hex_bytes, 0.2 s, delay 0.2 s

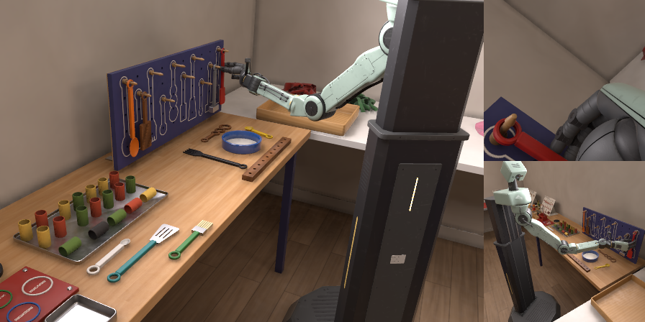R -55 494 2100, -89 0 47, 47 2 89, 15, tips 19 38 149, 31 72 151, 8 73 150, -13 50 68. Base. Camera 744, 2 42 91, 100 -5 0

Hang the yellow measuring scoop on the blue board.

800800800800800800BF980B8128008008008008008008008017FE83E800800800
